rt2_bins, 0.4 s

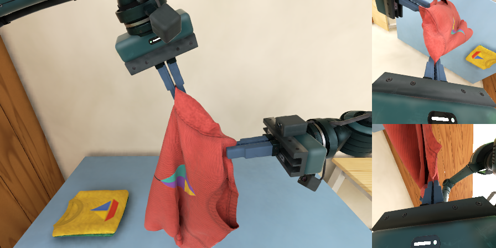R 373 -83 1257, 0 99 -16, -100 -1 -1, 2. L 441 14 1341, 28 -31 -91, -13 92 -36, 3. Base. Head 0 28. Camera 120 0 1444, 88 0 -47, 0 -100 0

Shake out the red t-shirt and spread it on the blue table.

0 133 103 162 95 128 128 255 128 128 128 128 128 128 255 128 128 128 128 128
